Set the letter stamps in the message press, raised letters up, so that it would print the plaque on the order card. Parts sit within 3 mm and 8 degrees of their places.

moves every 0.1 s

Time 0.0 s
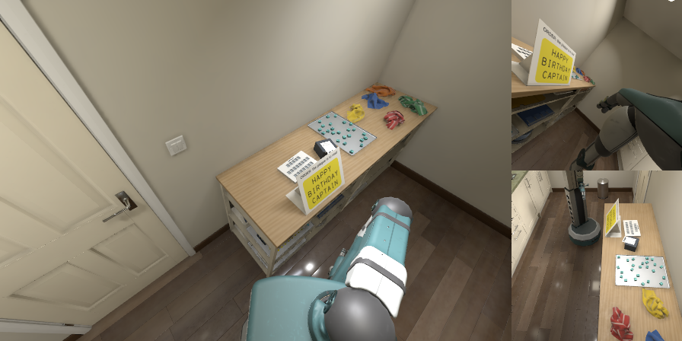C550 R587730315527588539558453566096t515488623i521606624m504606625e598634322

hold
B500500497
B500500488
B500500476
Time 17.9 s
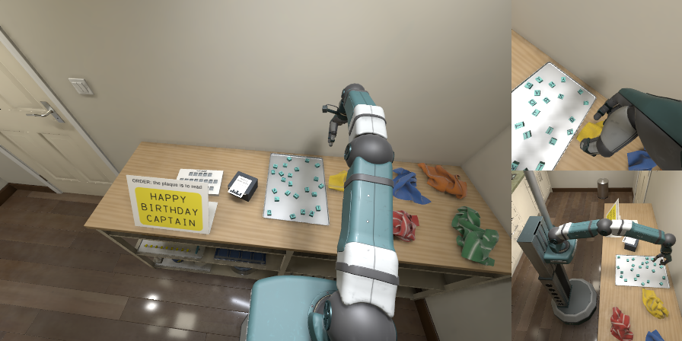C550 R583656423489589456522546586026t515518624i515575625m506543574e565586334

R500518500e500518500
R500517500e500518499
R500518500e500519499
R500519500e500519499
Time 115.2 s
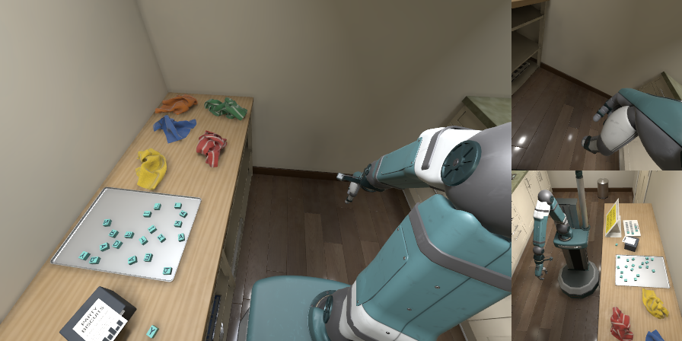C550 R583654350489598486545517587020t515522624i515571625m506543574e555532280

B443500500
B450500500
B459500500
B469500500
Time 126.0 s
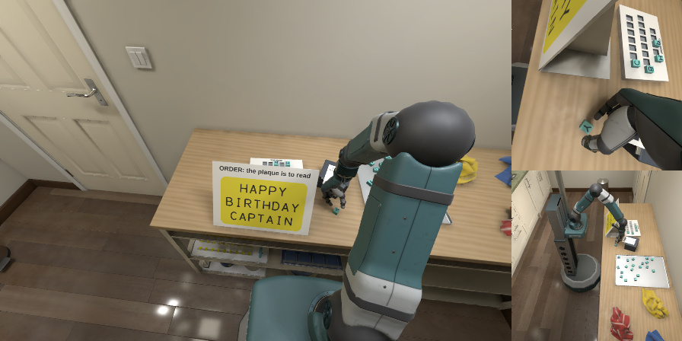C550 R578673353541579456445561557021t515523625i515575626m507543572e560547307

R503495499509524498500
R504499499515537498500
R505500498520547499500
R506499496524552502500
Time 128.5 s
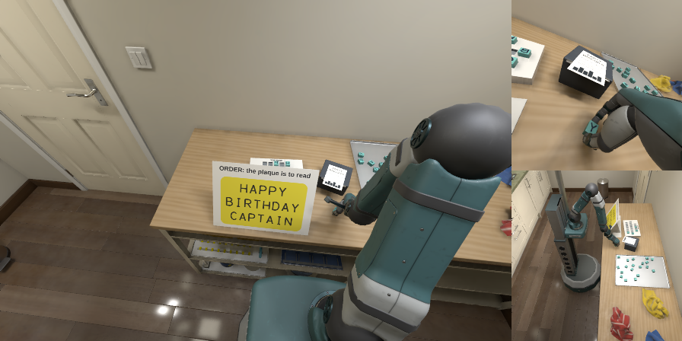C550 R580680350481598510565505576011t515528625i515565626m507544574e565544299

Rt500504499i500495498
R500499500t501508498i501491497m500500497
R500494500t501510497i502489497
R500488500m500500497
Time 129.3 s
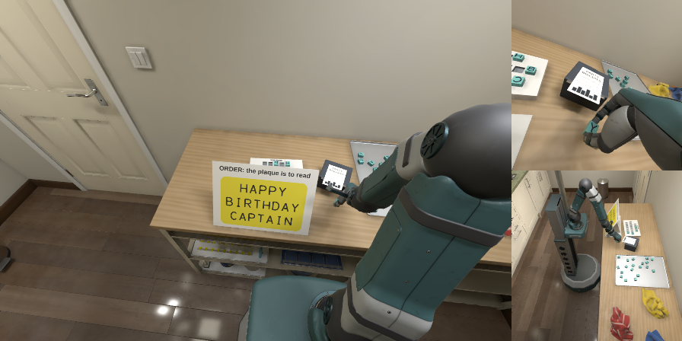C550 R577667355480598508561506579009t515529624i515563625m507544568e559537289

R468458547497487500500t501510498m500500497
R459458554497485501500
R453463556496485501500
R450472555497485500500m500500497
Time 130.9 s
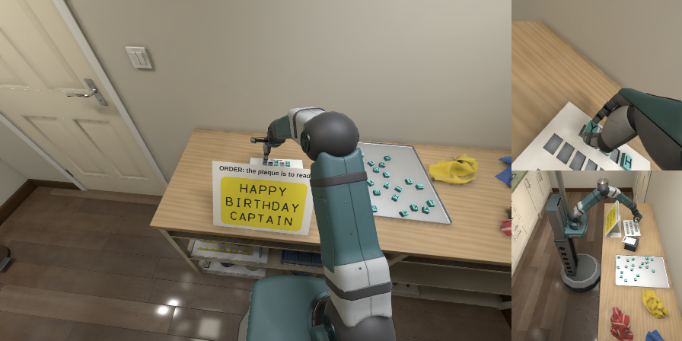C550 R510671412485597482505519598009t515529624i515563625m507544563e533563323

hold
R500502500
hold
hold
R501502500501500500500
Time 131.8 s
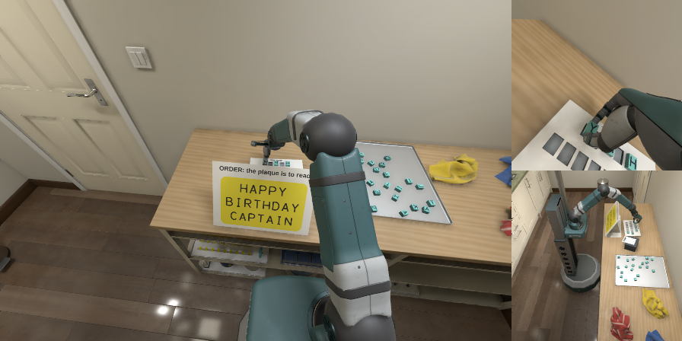C550 R510674412485598484505517598009t515529624i515563625m507544563e533564324

R500505500
R499502501
R498501502
R498501501502500500500
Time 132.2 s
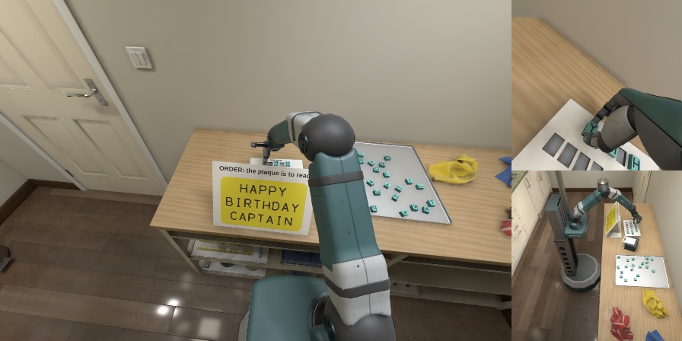C550 R510676413485598484505517598010t515529624i515563625m507544563e533565325

R499501500504500501500
R500501499506500501500i501492498m500501499
R500502498507500501500
R500503498507500501500
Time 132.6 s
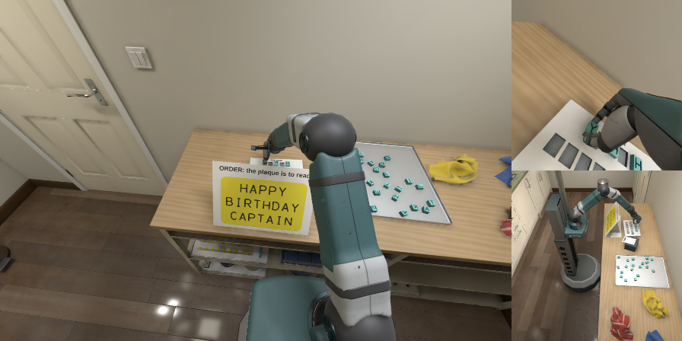C550 R510676413484598491505510599010t515528624i515563625m507545563e533564324

R500503498506500501500
R501502499504500501500
R501501499503500501500t501508498i501494498
Rt500503499i500498499
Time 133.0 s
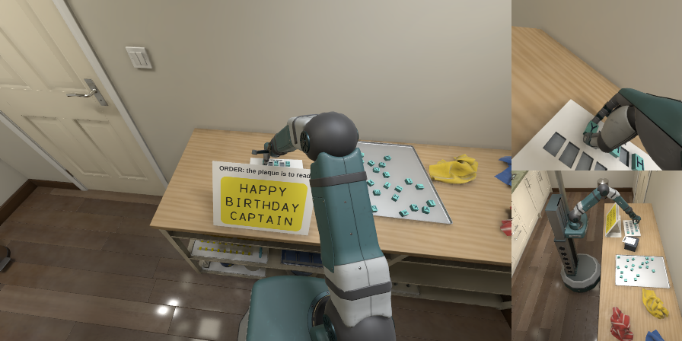C550 R510677412482598498505503600010t515528624i515563625m507545562e533563323

R500501500500500500500t500499500i500501500
Rt500497500i500503500
Rt500496500i500504500
Ri500504500
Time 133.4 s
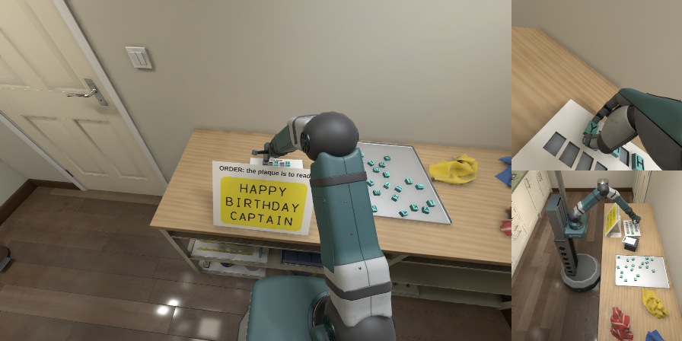C550 R510677412482598498505503600014t515525624i515565625m507545562e533563323

hold
Ri500503501
Ri500503501
hold
Ri499503501
Ri499503500
Ri499504500
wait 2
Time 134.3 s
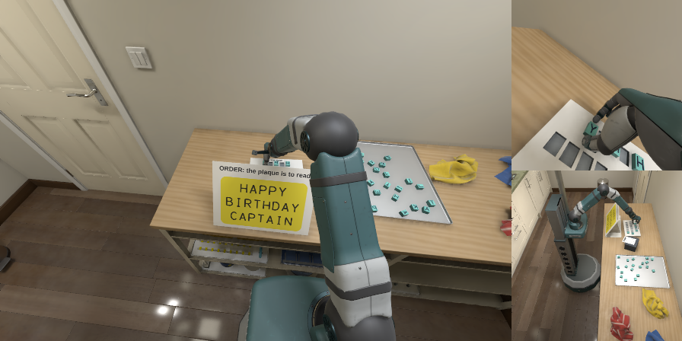C550 R510677412482598498505503600018t515524624i515568625m507545562e533563323

R500496500
R501490500i500502501
R502483501m500499503
R506479501500500499500t500498500i500501500m500499506
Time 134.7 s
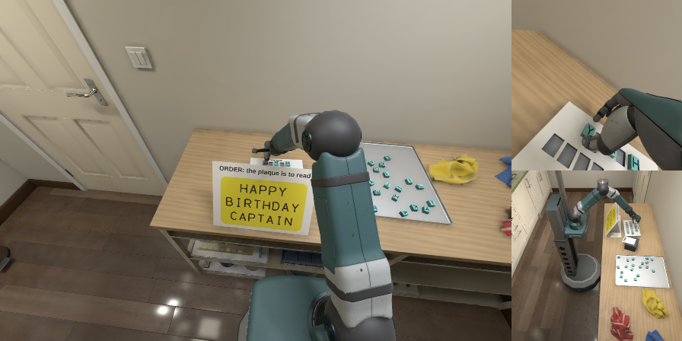C550 R510673412483598498505503600019t515524624i515571626m507545563e534561321

R521482506501500497500
R539488510502500495500t500499500m499500506
R556491514502499492500m499500506
R568492515502499490500
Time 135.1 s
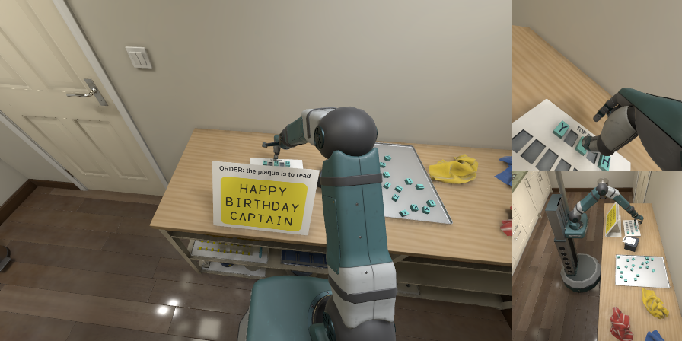C550 R525667416489599500504501600020t515522624i515572625m506544571e540558320

R574493514502498489500m500500503
R576495511501498489500m500500502
R577497508501498489500
R578499506501498489500
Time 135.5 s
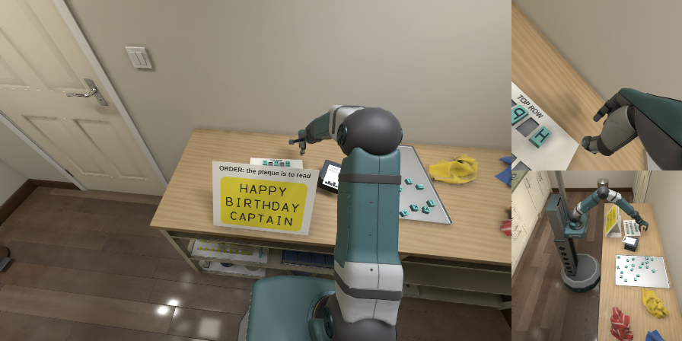C550 R555665421505600502502498600020t515522624i515572625m506543574e551559321

R578500503500498489500
R578502500500498489500
R578504497499498488500
R577506495499498488500
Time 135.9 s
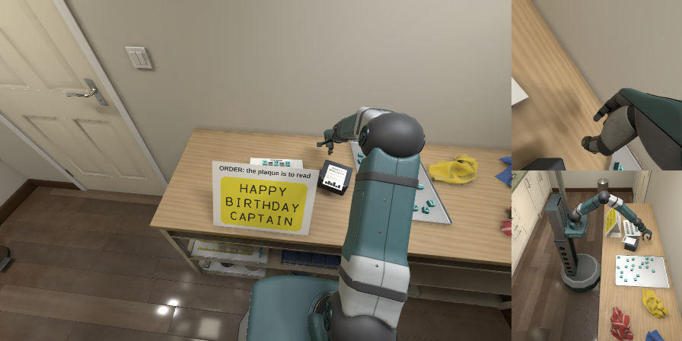C550 R587666422521598501499499600020t515522624i515572625m506543574e563563322

R577508492498498488500
R575509490498498489500
R564509490498499490500
R550509491499499492500
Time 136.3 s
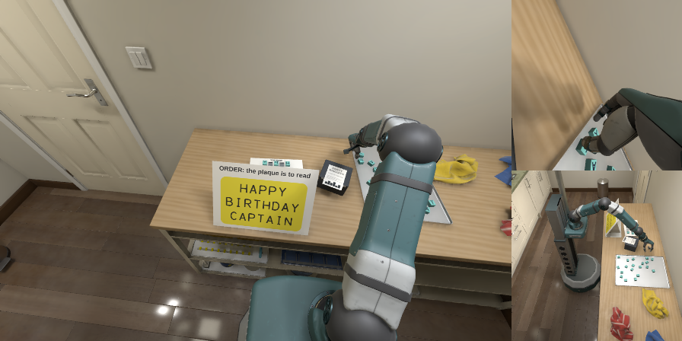C550 R617669418535594499496502600020t515522624i515572625m506543574e574569323

R530510493499499495500
R514511496
R505509498
R502506500
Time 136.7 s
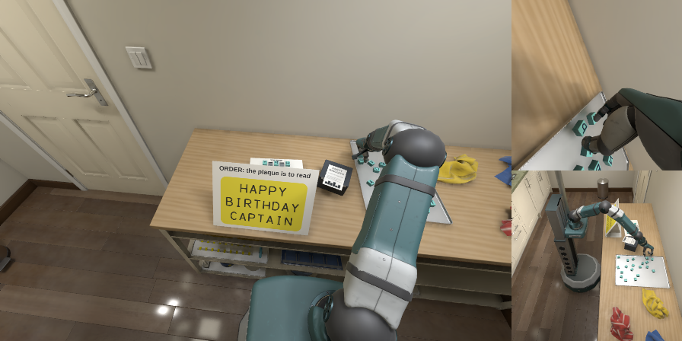C550 R625673417539592498495504600020t515522624i515572625m506543574e578573323

R501503500
hold
hold
hold
R500503500499500500500
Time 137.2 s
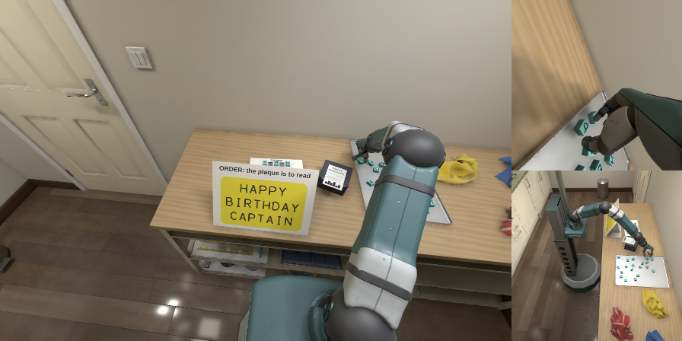C550 R626674417539592499495503600020t515522624i515572625m506543574e578573324

R500506501498500501500
R500509501
R500511500t500505500i500495500
R500508500
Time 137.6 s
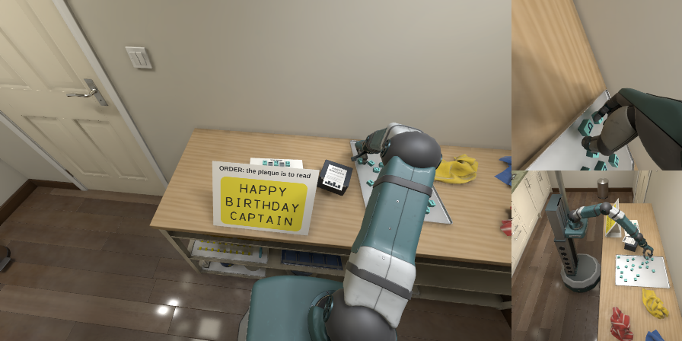C550 R626678417538592497495505600019t515523624i515571625m506543574e579576325

R500506500i500495500
R500503501t500504500i500494500
Rt500504500
R500500501i500496500
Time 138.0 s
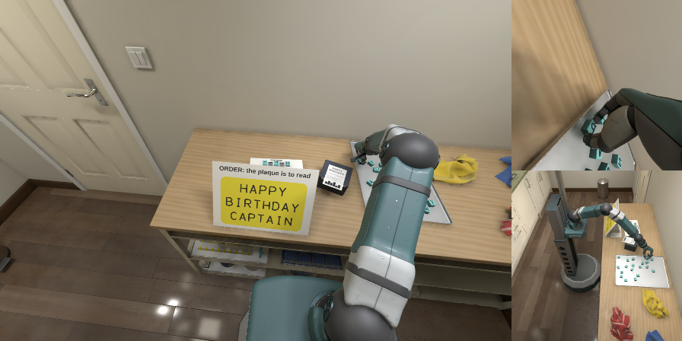C550 R626679417538592497495505600011t515528624i515565626m506543574e579577325

R500499501i501497499
R500495500t501506498i501493498m500500498
R500489500t501510497i502490497m500500497
R500473500
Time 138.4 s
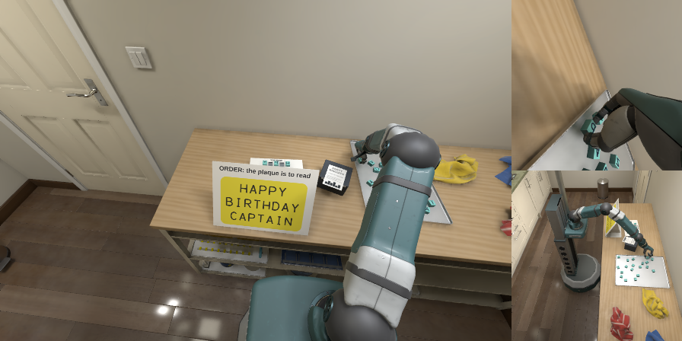C550 R626677417538592497495505600009t515529624i515564625m506544572e579576325

R500458499t501510497i501489497m500500497
R498450497m500500497
R494453491500501501500t501509498m500500497
R486466478501504504500m500500497
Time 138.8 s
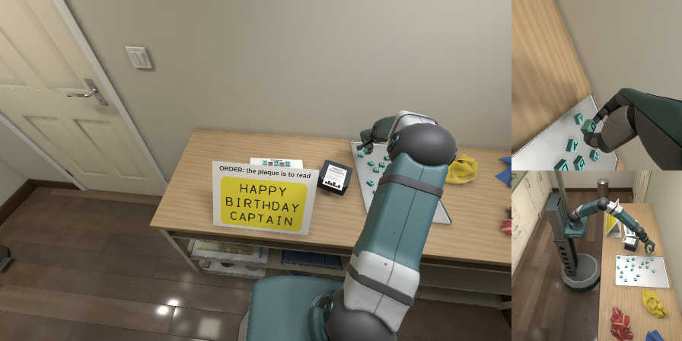C550 R625659416538592497496505600009t515529624i515564625m506544569e576565319

R477477463501508507500
R468486449501510509500t501510497m500500497
R463491441501511510500
R460497437501512511500m500500497
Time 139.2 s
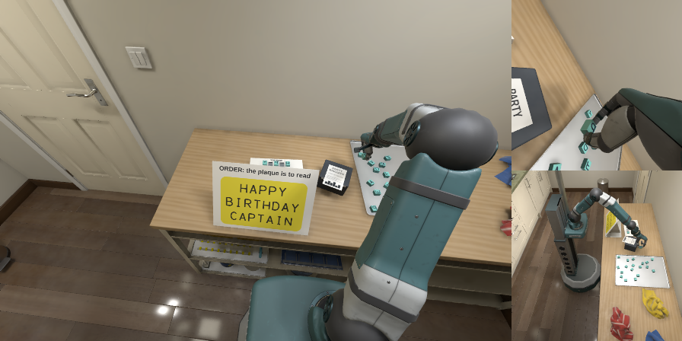C550 R612652397527596496508502600009t515529624i515563625m506544566e569548305

R460500437501512511500
R460504437501512511500
R460507437501512511500t501510498m500501498
R461512438501512511500
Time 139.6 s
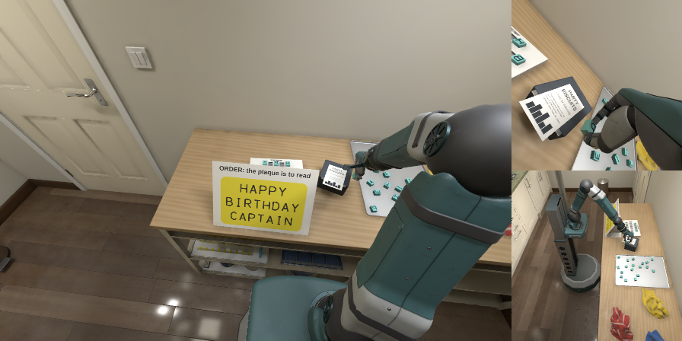C550 R595653370512599495525502597009t515529624i515563625m506544564e560537288

R464517443500511510500
R472524455500508508500
R480530469500506505500
R489536484499503503500
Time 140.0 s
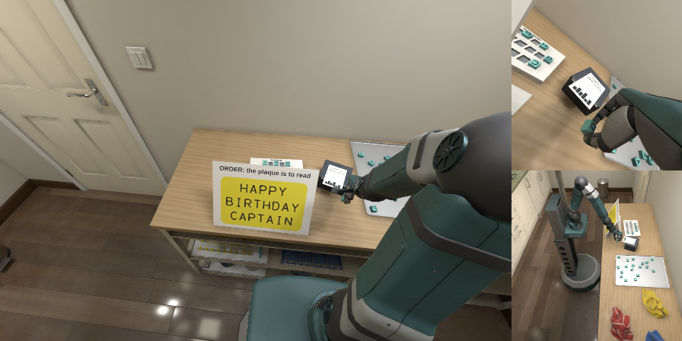C550 R583662352501600496536503593010t515529624i515563625m506545562e557534282

R496537494
R499535499
R500531500
R500521500
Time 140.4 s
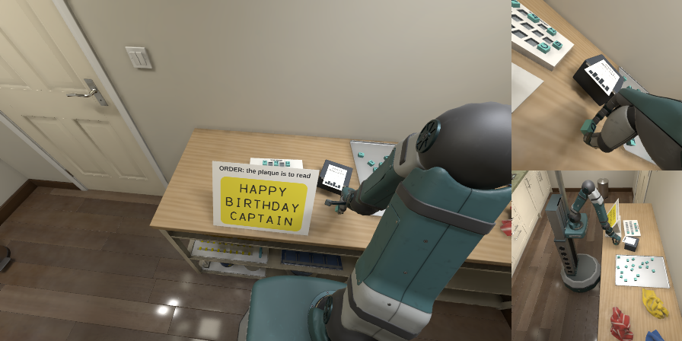C550 R582677350500600495537505593010t515529624i515563625m506545562e562540295

R500511500t501508498i501493498
Rt500503499i500498499
Rt500499500i500501500
R500500501t500497500i500503500
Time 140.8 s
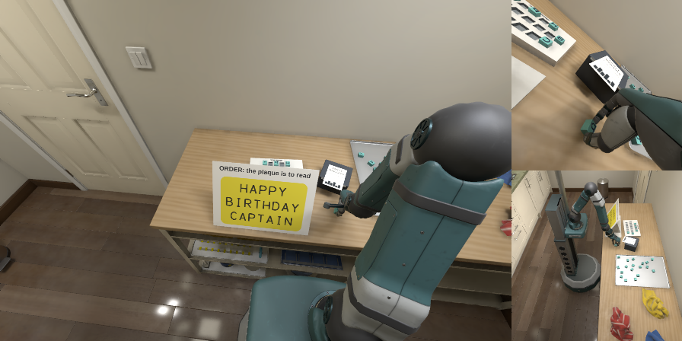C550 R582679350500600495537505593011t515528624i515565625m506545562e563542298

Rt500495500i500504500
hold
Ri500503500m500499503
Rm500499506
